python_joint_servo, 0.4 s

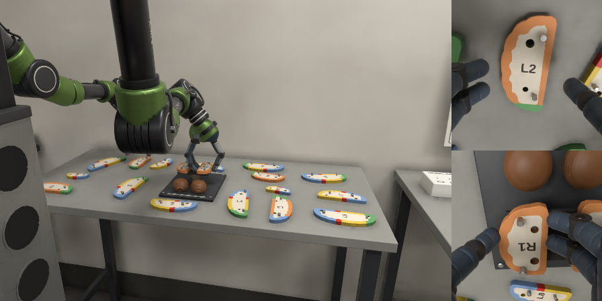R joints -7 0 98 -39 -99 -92, 469 -238 72, 1 2 -100, -5 100 2, 40, tips 0 -32 145, 12 26 146, -12 24 146. L joints -9 31 52 40 -81 90, 628 64 51, 0 1 -100, -6 -100 -1, 66, tips 0 42 145, 12 -41 146, -12 -41 147. Torso joints 718. Base. Camera -471 -498 452, 93 19 -32, 20 -98 0
right.servo_j([-0.128, 0.006, 1.713, -0.685, -1.721, -1.599])
right.gripper.move(0.040)
right.move_thumb(0.000, -0.032, 0.145)
right.move_index(0.012, 0.026, 0.146)
right.move_middle(-0.012, 0.024, 0.146)
left.servo_j([-0.161, 0.533, 0.914, 0.691, -1.411, 1.568])
left.gripper.move(0.066)
left.move_thumb(0.000, 0.042, 0.145)
left.move_index(0.012, -0.041, 0.146)
left.move_middle(-0.012, -0.041, 0.147)
torso.move(0.718)
base.move(0.000, 0.000, 0.000)

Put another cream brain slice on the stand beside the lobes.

right.servo_j([-0.127, 0.007, 1.704, -0.684, -1.715, -1.596])
right.gripper.move(0.026)
right.move_thumb(0.000, -0.022, 0.143)
right.move_index(0.012, 0.017, 0.144)
right.move_middle(-0.012, 0.016, 0.144)
left.servo_j([-0.159, 0.540, 0.878, 0.694, -1.391, 1.549])
left.move_thumb(0.000, 0.043, 0.145)
